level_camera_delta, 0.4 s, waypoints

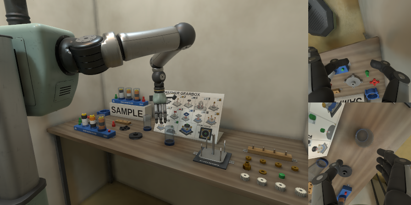R 24 316 978, 1 100 -3, 3 -3 -100, 85, tips 0 -52 145, 23 50 147, 0 51 147, -23 50 146. L -746 303 1222, 0 100 0, -61 0 79, 48, tips 0 34 129, 23 -101 131, 0 -32 131, -23 -100 131. Base. Camera 1291, -1 22 97, 100 3 0

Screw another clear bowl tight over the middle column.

R553519480500497500501t500500500i500500500m500501500r500500500 L500500500500500500501t500500500i500498498m500500500r500497498 B500500500
